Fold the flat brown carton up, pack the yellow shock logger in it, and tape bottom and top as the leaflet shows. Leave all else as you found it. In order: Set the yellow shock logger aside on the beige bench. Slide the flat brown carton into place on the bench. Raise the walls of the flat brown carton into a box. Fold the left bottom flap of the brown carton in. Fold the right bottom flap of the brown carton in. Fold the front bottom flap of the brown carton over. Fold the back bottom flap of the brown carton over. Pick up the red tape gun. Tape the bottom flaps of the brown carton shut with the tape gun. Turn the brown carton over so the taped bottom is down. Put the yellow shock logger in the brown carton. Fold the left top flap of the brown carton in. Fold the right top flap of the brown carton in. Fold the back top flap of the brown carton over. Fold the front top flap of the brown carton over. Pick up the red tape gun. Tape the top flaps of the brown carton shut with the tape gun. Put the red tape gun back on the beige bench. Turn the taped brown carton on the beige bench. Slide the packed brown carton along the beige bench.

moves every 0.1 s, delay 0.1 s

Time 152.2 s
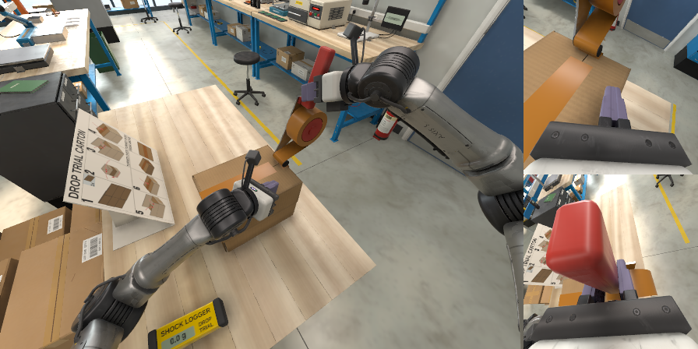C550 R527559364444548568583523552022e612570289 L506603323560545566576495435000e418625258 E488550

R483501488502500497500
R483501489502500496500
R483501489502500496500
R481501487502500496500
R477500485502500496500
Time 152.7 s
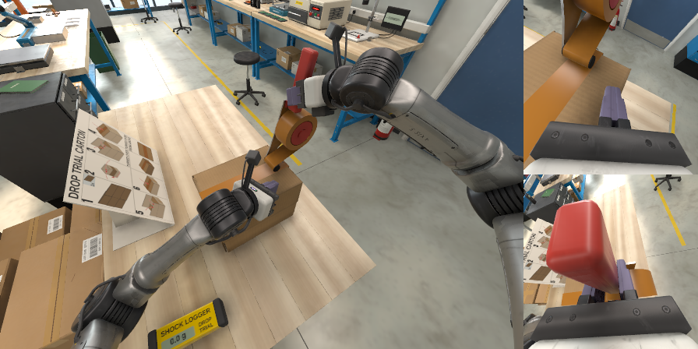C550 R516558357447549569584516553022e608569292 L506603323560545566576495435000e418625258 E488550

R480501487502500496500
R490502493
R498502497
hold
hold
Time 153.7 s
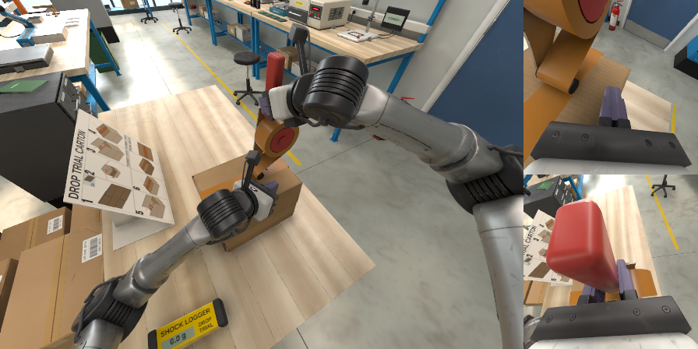C550 R499556347452550572584504553022e596563297 L506603323559545566576495435000e418625258 E488550

R452501469508499487500
R453503469508499487500
R453504468508499487500
R453506468509499486500e445478500
R453508469509499486500
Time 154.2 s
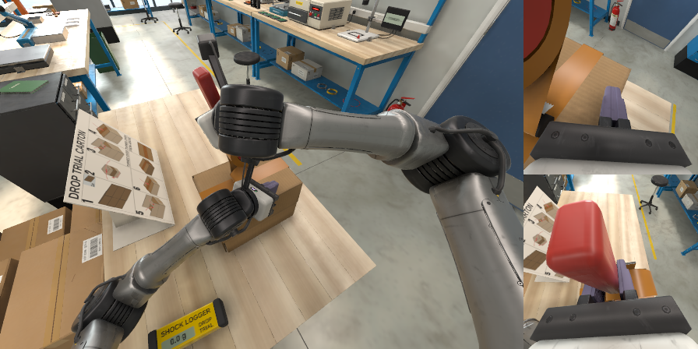C550 R477555332462548579582477553022e570554302 L506603323559545566576495435000e418625258 E488550

R454510469509499486500
R454512468509499486500
R455514468508498487500
R456515469508498487500e446484481
R457517469509499487500e446480475
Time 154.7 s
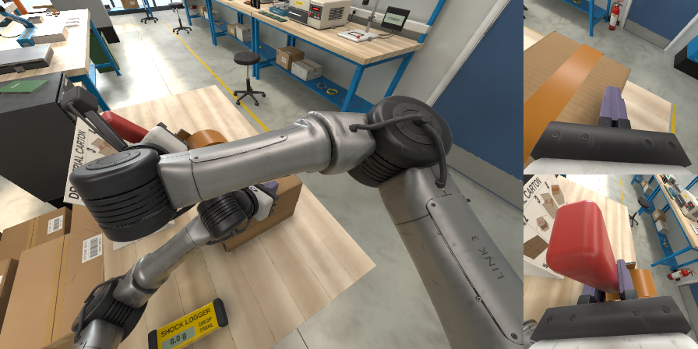C550 R450560315475541588568442546022e540544298 L506603323559545566576495435000e418625258 E488550

R459517470508499488500e448489474
R464515474506499491500e456498477
R470512479504499494500
R479512485502500497500
R487512490501500499500
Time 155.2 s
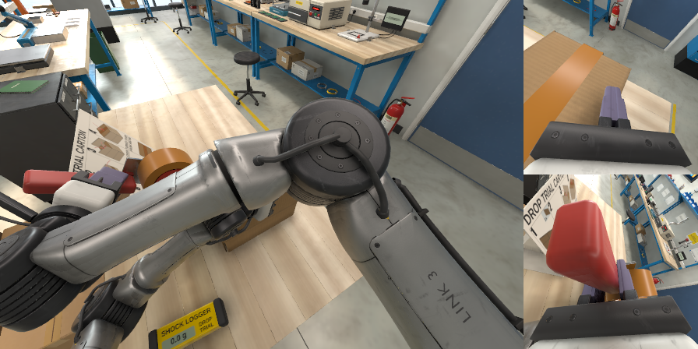C550 R430568301482532593552423537022e514539285 L506603323559545566576495435000e418625258 E488550

R494511495
R500510499
R506507504
R510505506501500498500
R508507504
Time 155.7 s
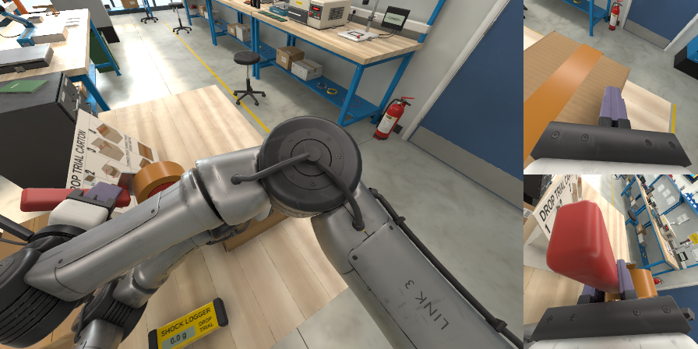C550 R427574299481532593552423537022e510542284 L506603323560545566576495435000e418625258 E488550

R505511502
R503514501
R503514501
R502514501
R504512503501500497500
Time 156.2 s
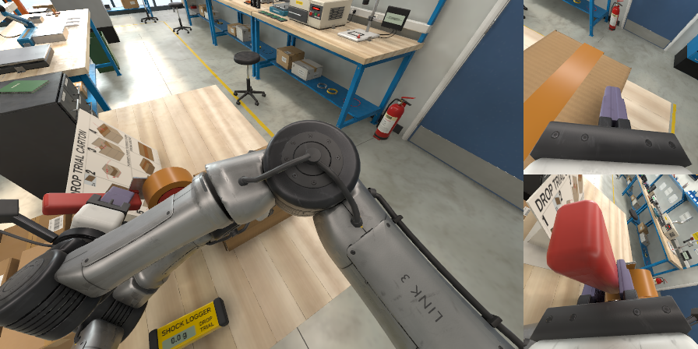C550 R429580300481532593553424538022e511545286 L506603323560545566576495435000e418625258 E488550

R510501508498501503500
R518489514494502508500
R522483517492502511500
R523483517492502511500
R524485517493502511500
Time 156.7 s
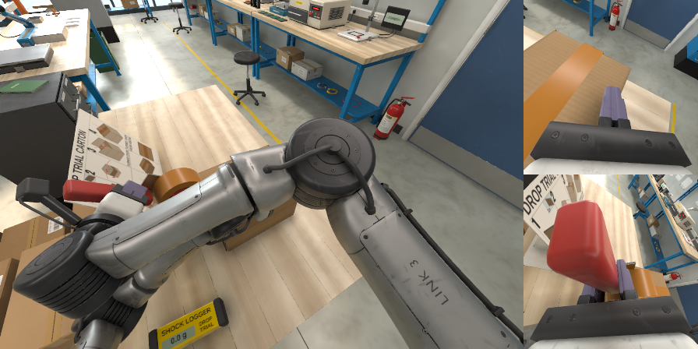C550 R434579305477539589564437544022e520547292 L506603323560545566576495435000e418625258 E488550

R522488515494501510500
R505492504498501503500
R485495491502501497500
R472495482504501495500
R471496482503501496500
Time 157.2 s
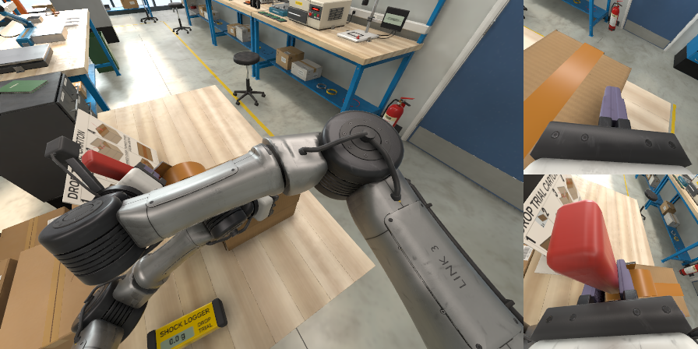C550 R438573308474544586573451547022e527548295 L507603323560545566576495435000e418625258 E488550

R483497488
hold
hold
hold
hold
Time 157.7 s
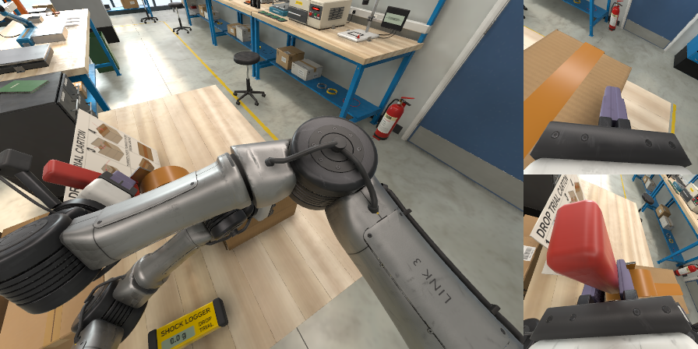C550 R430572303476542587572447545022e518547291 L506603323560545566576495435000e418625258 E488550

hold
R500500499
R500500498
R499500498501500499500
hold
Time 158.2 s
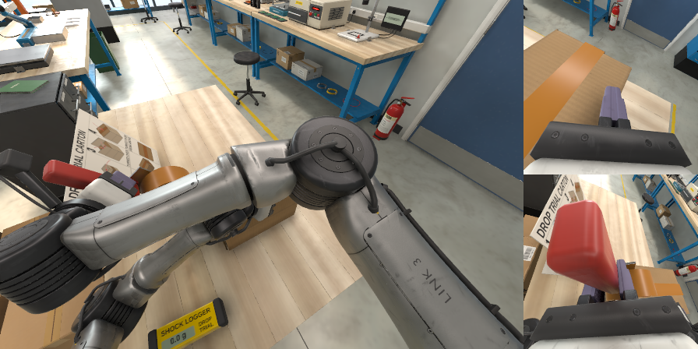C550 R430572303476542587572447545022e518547291 L506603323560545566576495435000e418625258 E488550

hold
hold
R502482500
R505465503
R516456510500500500500
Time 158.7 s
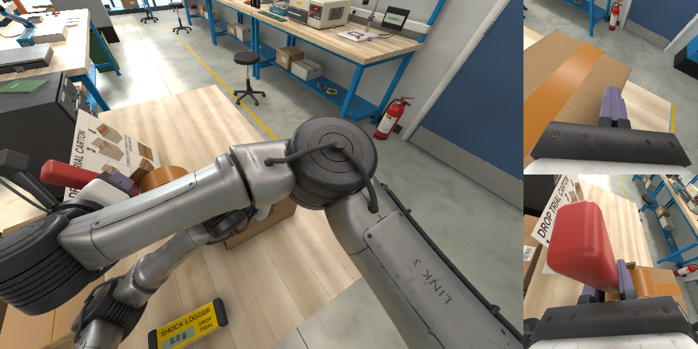C550 R430570303476542587572447545022e518545290 L506603323560545566576495435000e418625258 E488550

R528456517499500502500
R539461524498500505500
R544469528496500507500 L500505500
R547477530496500509500 L500499500
R549482530496500509500 L497491499499500501540
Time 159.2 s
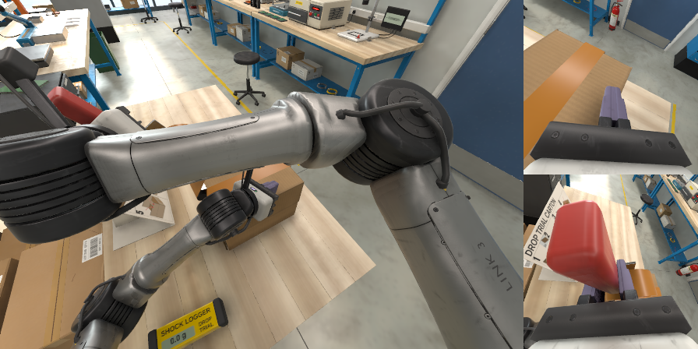C550 R446549313473544586575455547022e537537295 L506603323560546566576495435000e418625258 E488550

R550486531495500509500 L488482491499502501540
R550488533495500509500 L475477483499504502540
R550491533495500508500 L462475476499506503540
R550493532495500508500e555514500 L453473472499508504540
R551495532494500509500e554514496 L449473471498509504540
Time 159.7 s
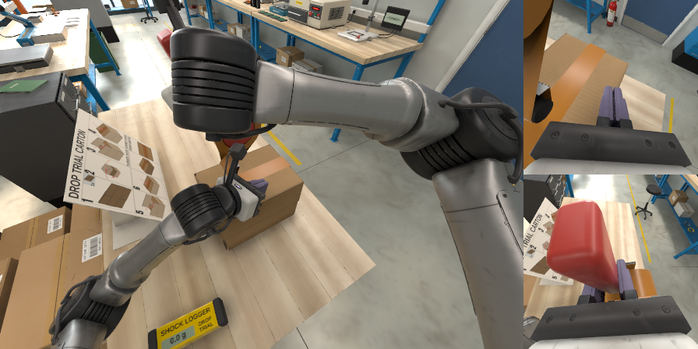C550 R474541330464546581582474551022e568544300 L496594317561549562573496432006e409619258 E488550

R551497533494500508500 L448473471498509504540
R552499533494500508500 L448474472499509503540
R552500533494500508500 L447474472499509503540
R551502533494501508500 L446475472499509503540
R550503531494501508500 L445475472499509503540
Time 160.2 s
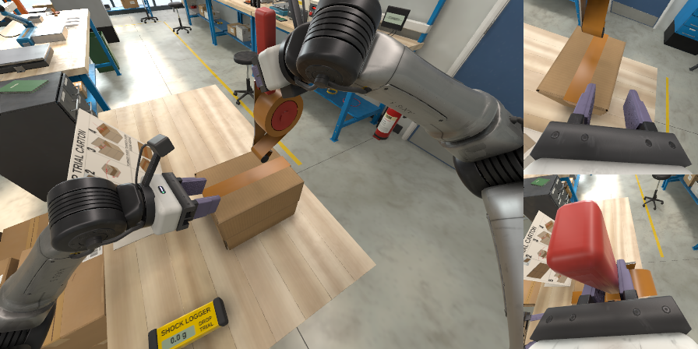C550 R499540346456549576584492554022e594553297 L471581303567553552562498422046e384608247 E488550

R541504526495500507500 L446475473499509503534
R531504520497500505500 L447476474499509503500
R517502511 L455480479499508502500
Re505498497 L467485484499506501500
R500499500500501500500 L482492491
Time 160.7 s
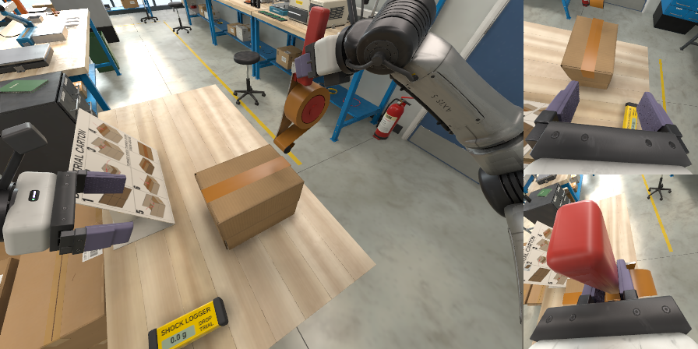C550 R521542360450550571584508553022e606560293 L441567287571558539548500412094e367598229 E488550

hold
R500499500500500500500
hold
B501499501
B502493510
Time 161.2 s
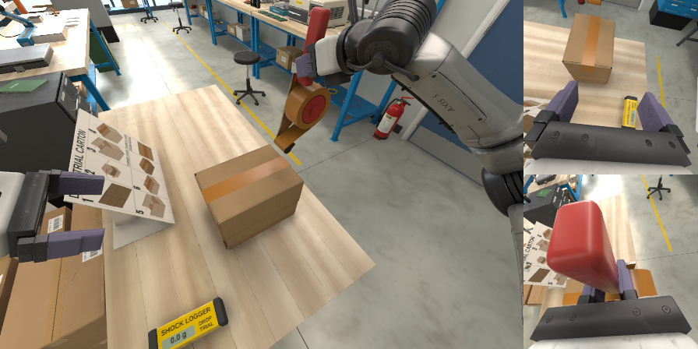C550 R521542360451550571585508553022e606559292 L436565285572558537546500411094e365597226 E488550

B505482527
B509471544
R502498502500500500500 B511462556
B510458561
B508458560
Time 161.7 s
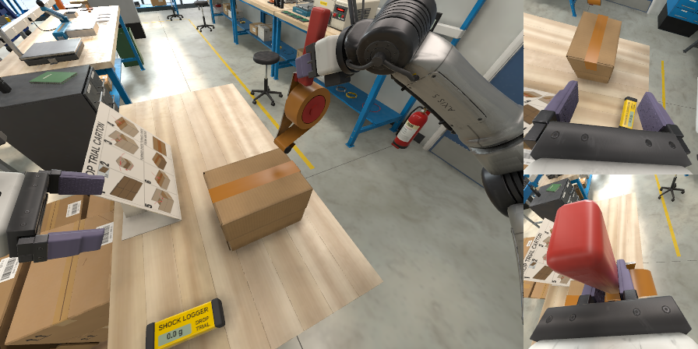C550 R521542360451550571585508553022e606559292 L436565285572558537546500411094e365597226 E488550

R500500498 B505464552
B503474538
B501486520
B500493511
B500488519
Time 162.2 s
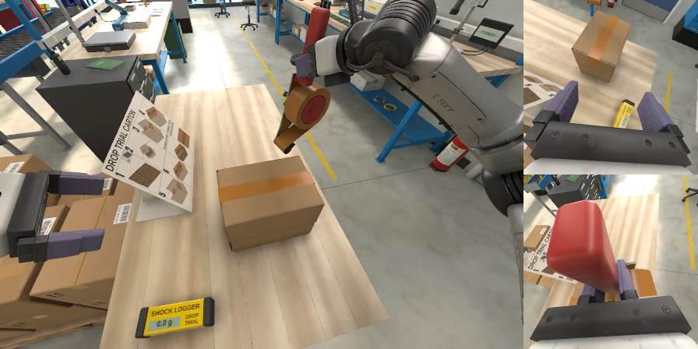C550 R521542360451550571585508553022e606559292 L436565285572558537546500411094e364597226 E488550

B500475536
B500463552
B499456560
B497455562
B495460556
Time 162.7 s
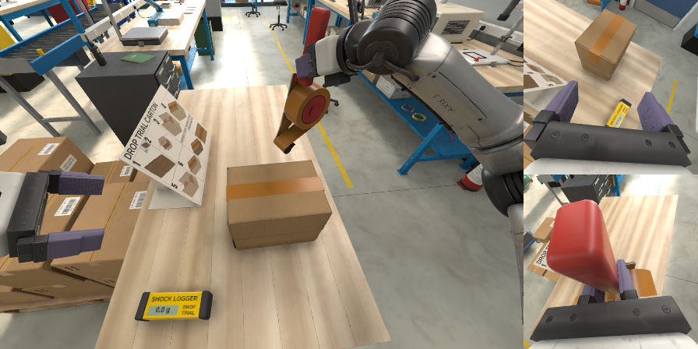C550 R521542360451550571585508553022e606559292 L436565285572558537546500411094e365597226 E488550

B494470544
B496482526
B499492512
B498491514
B494480530
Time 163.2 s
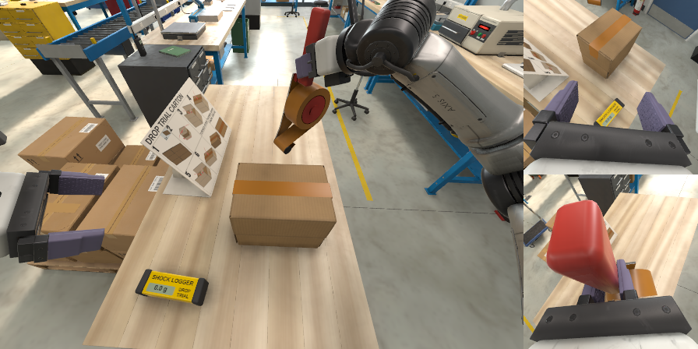C550 R521543360451550571585508553022e606559292 L436565285572558537546500411094e364597226 E488550

B490467548
B488460559
B485458562
B484461558
B486469548
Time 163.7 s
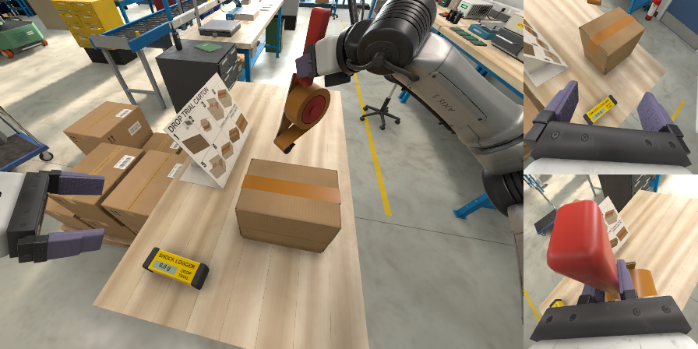C550 R521542360451550571585508553022e606559292 L436565285572558537546500411094e364597226 E488550

B489480532
B495492514
hold
hold
hold
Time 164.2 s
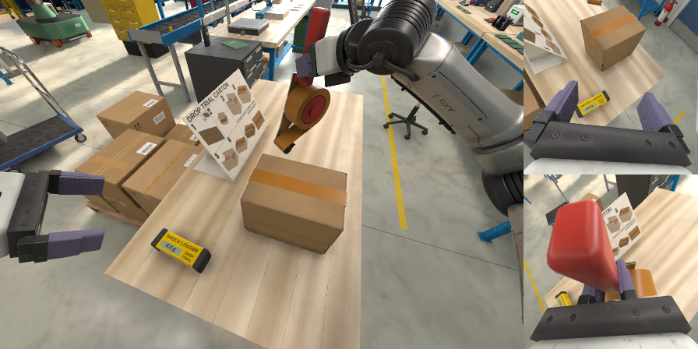C550 R521543360451550571585508553022e606559292 L436565285572558537546500411094e365597226 E488550

hold
hold
hold
hold
hold
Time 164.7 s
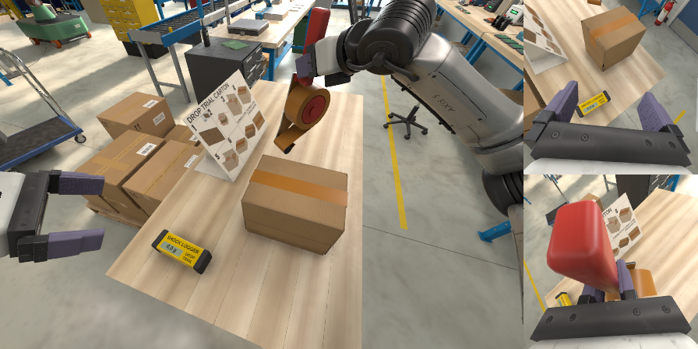C550 R521543360451550571585508553022e606559292 L436565285572558537546500411094e365597226 E488550

hold
R511510504491505507500
R522523509482511516500
R531534512474516521500
R535540512470520523500
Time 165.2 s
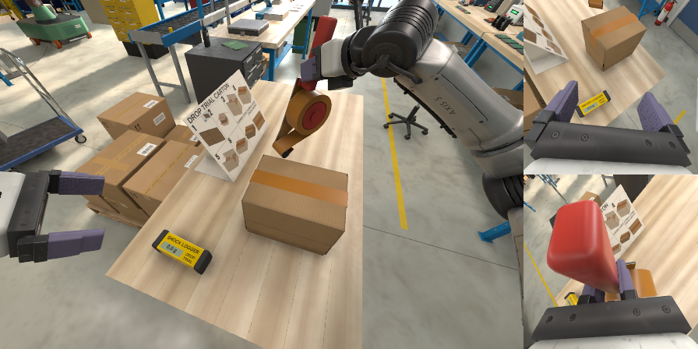C550 R525547362450553568586525544022e609562291 L436565285572558537546500411094e365597226 E488550

R536543513468523523500
R534544513467524522500
R534545513467525521500
R533545512467526520500
R532546511467528518500
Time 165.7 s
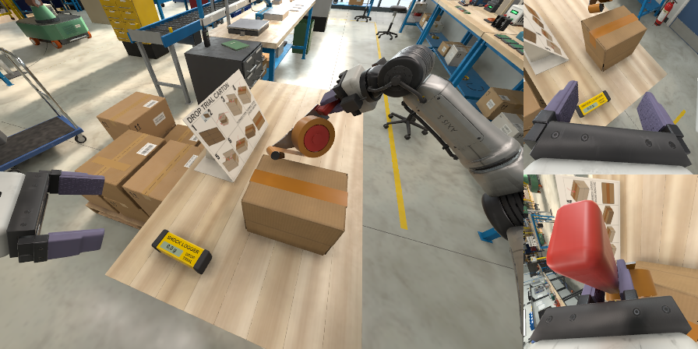C550 R544571368449568553569569479022e616573287 L436565285572558537546500411094e365597226 E488550

R530547511467529516500e502510498
R528548510467530514500
R527549509467530513500
R525550508468531512500
R523551508468532510500
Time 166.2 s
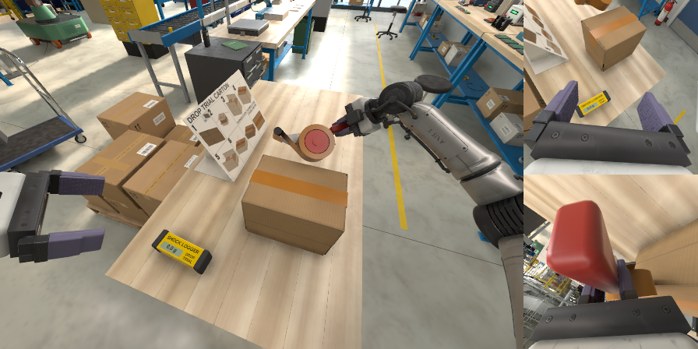C550 R560598374451580534519548414022e616580286 L436565285572558537546500411094e365597226 E488550

R521553507469531508500
R518555506473528506500
R515558505484517503500
R512557504
R508549502500500501500
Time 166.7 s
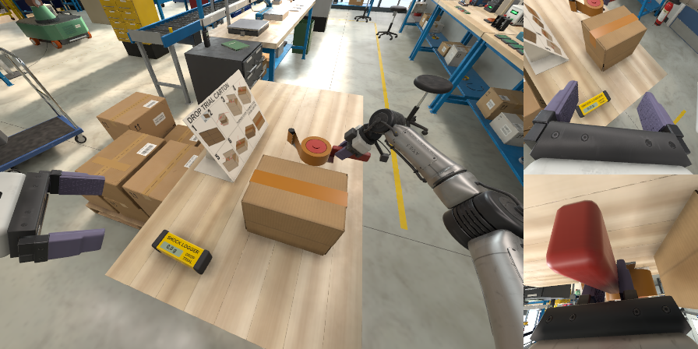C550 R571628378454587517466500406022e609589290 L436565285572558537546500411094e365597226 E488550

R504537502
R501525502
R500517501
R499514500
R500515500500500501540
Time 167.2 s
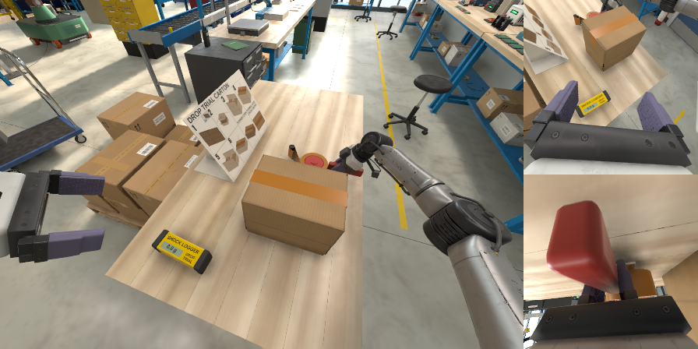C550 R573648378454587517466500406022e604597290 L436565285572558537546500411094e365597226 E488550

R500509501500500501540
R500502501500500501540
R500500500500500500540
R500500500500500500540
R500501500500500500532
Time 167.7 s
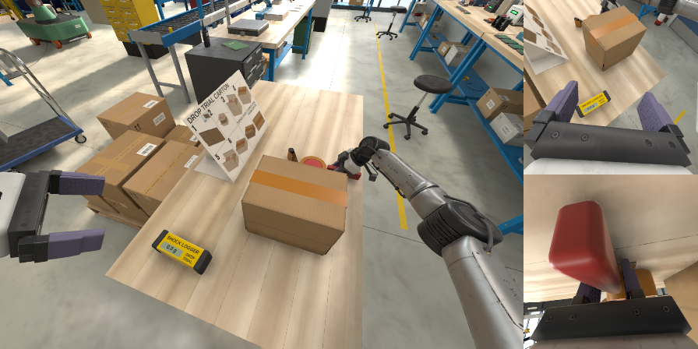C550 R573652378453587517466500406038e603599290 L436565285572558537546500411094e365597226 E488550

R500500500
hold
hold
hold
hold
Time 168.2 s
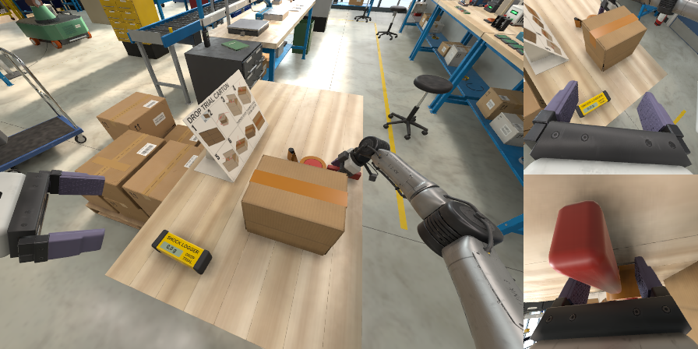C550 R573652378453587517466500406070e603599290 L436565285572558537546500411094e365597226 E488550

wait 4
R500500501
hold
hold
hold
R506486498
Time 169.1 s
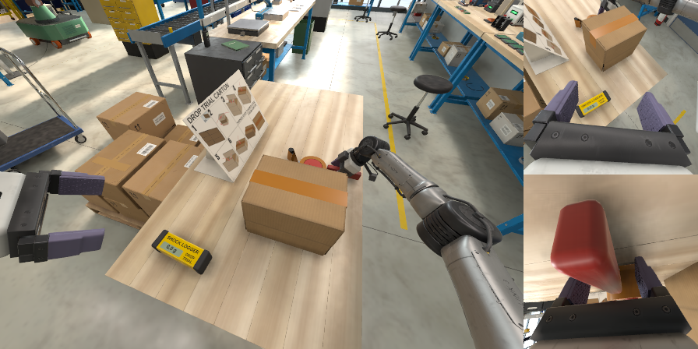C550 R573652379453587517466500406070e602599290 L436565285572558537546500411094e365597226 E488550

R512472496
R516466495
R514467495500500500524
R506465495501498501500
R498462494503494501500
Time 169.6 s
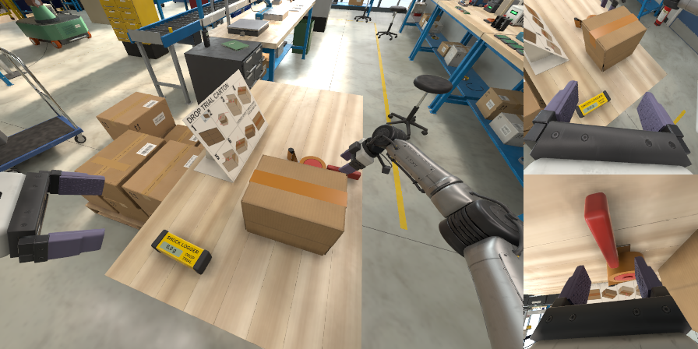C550 R578639377453587517466500406070e610593288 L436565285572558537546500411094e365597226 E488550

R492456490511481500500
R488452484520468499500
R485452479525462499500
R483453476527461500500
R481455474528462499500
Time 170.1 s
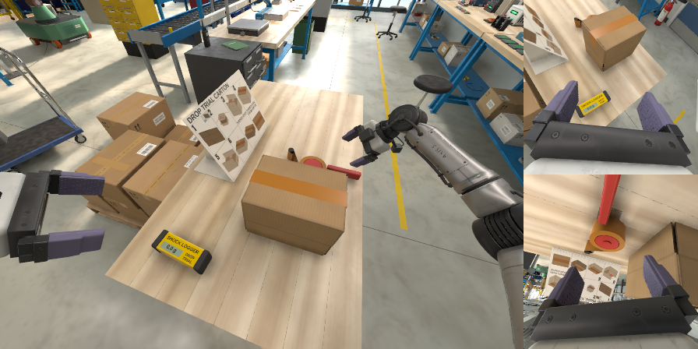C550 R573612368445582519514531406094e619586283 L436565285572558537546500411094e365597226 E488550

R480457472528464499500
R479458471529464499500
R478459470530464499500
R478460469531466499500
R478462469531468499500
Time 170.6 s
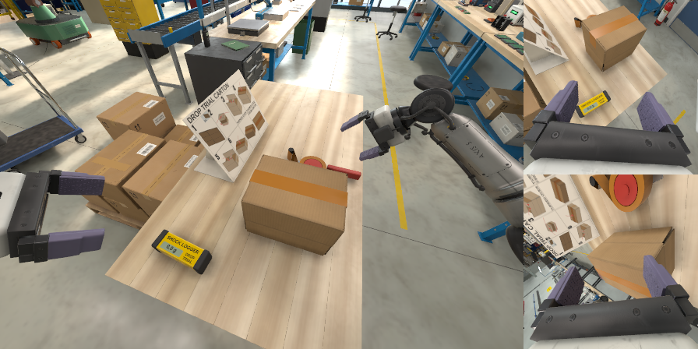C550 R562589353434573520564568463094e628583276 L436565285572558537546500411094e365597226 E488550

R481469473527473499500
R486478480520480499500
R492488489511490500500
R497496497
R500500500500499500500
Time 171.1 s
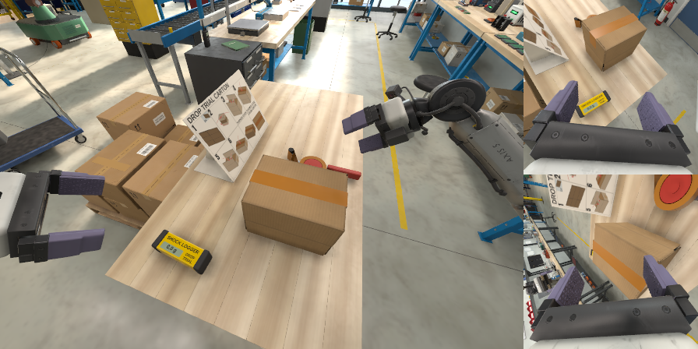C550 R554577342428566522569571515094e631581272 L436565285572558537546500411094e365597226 E488550

hold
hold
hold
R500496500e501493499 L500495500e500495500
R500488500e501485499 L500487500e500487500
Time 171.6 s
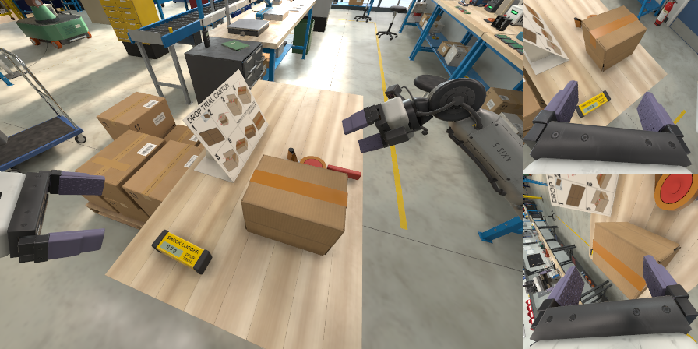C550 R554577342428566521569571515094e631582273 L436565285572558537546500411094e365597226 E488550

R500479501e501479499 L500480500e500480500
R500474501e500477501 L500475500e500477502
R500475500e499479501 L500475500e500477503
R500480500e500482500 L500479500e500480501
R500481500e500481499 L500481500e500481500
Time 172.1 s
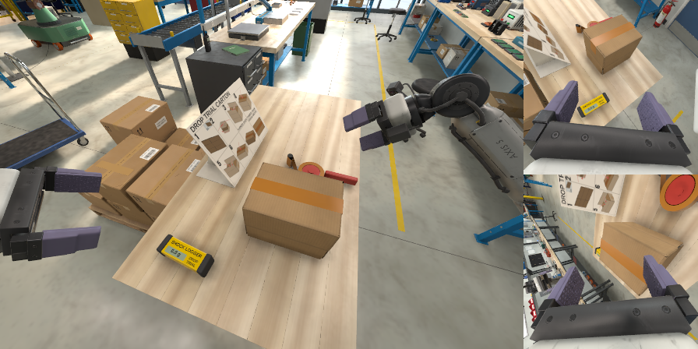C550 R555575342428566521569571515094e631580273 L436563285572558537546500411094e365596227 E488550

R500481500e501480499 L500481500e500481500
R500484500e501482499 L500485500e500483498
R500492500e501488498 L500492500e500489496
hold
hold
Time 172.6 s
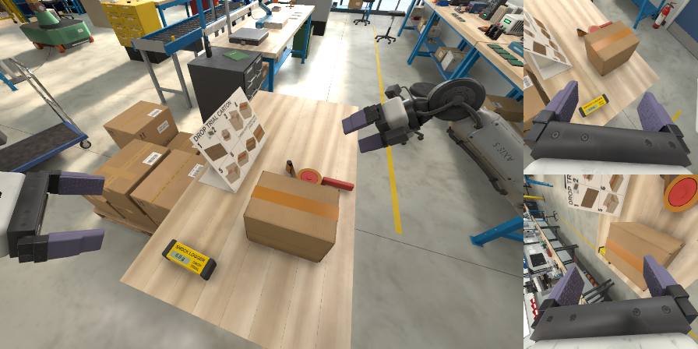C550 R554577342428566521569571515094e631581272 L436566285572558537546500411094e365597226 E488550

R500499500
hold
hold
B503505492
B508513475
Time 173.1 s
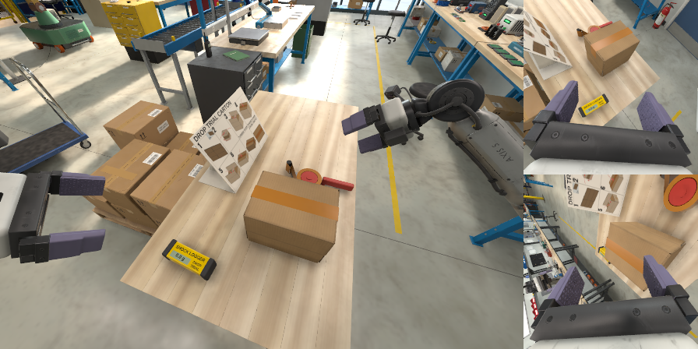C550 R554577342428566521569571515094e631581273 L436565285572558537546500411094e365597226 E488550

B513523457
B516530446
B517532444
B513528451
B508520465
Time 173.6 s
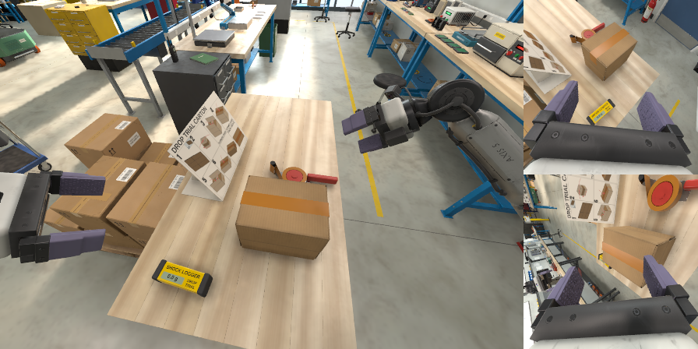C550 R554577342428566521569571515094e631581272 L436565285572558537546500411094e365597226 E488550

B504509483
hold
hold
hold
hold
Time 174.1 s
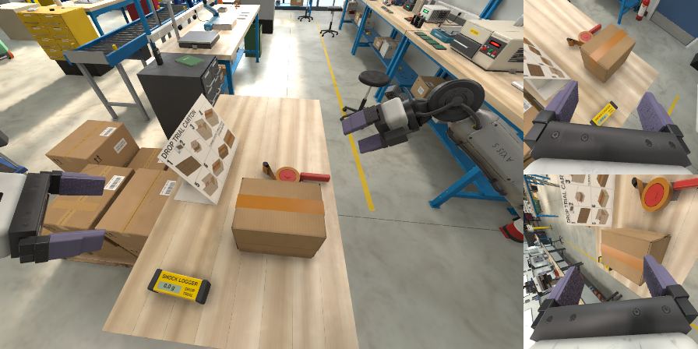C550 R555577342428566521569571515094e631581272 L436565285572558537546500411094e365597226 E488550

hold
hold
hold
R502510496494504505500 L504512507490495493500
R504521492488509510500 L508525516480490485500
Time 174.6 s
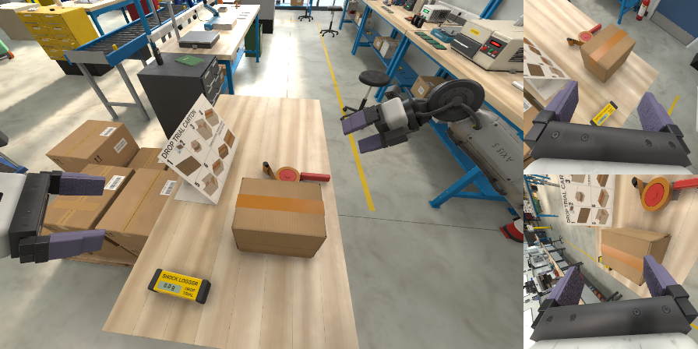C550 R554577342428566521569571514094e631581272 L437566285573558537547498412094e365597226 E488550

R506529489484512513500 L512536522471486479500
R506532488481512515500 L514540525465484476500
R505536488478512517500 L514543527461485476500
R505537487477512517500 L514543527460486477500
R506538487476512517500 L515544527459487479500
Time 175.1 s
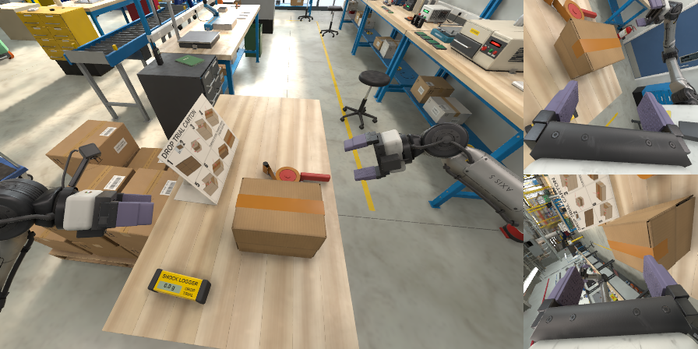C550 R557592337417553518549584478094e639586261 L443584297584547526553437442094e370609227 E488550

R506538487476511517500 L515544526458489480500
R505538487475509516500 L515543526458491481500
R504538487474507516500 L515543526457492483500
R504538488474506516500 L515543526456494484500
R503538488473505516500 L516543526455496485500
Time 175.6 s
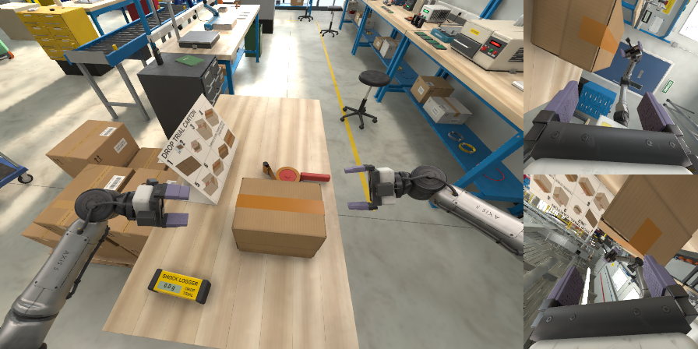C550 R560613329407532515515573433094e643591252 L451608311595529513526405519094e381621232 E488550

R501538488473504515500 L517543525454498487500e531513522
R499538488473503515500 L518543524454499488500e534511525
R497536490474501514500 L519543523454501490500e536507527
R495533491476500513500 L520541520455503491500e539503529
R493527494480500511500 L520534515462504493500
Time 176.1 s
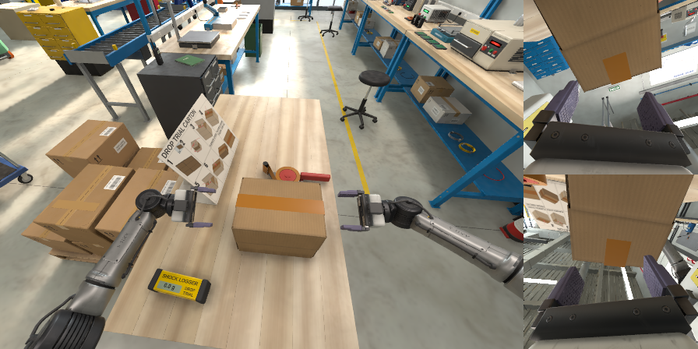C550 R560635323401508510493527404094e641602250 L461634326600508497506460591094e399627245 E488550

R492520496484499508500 L517524509472503496500
R494511498491499504500 L510514504485502499500
R497503500
R499500500500500500500
hold
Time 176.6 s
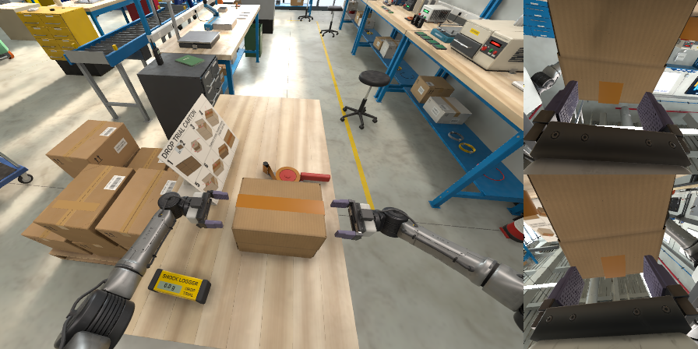C550 R557643321400500508492507401094e637610250 L467643329600500491509493599094e411627253 E488550

hold
hold
hold
L500500499
hold
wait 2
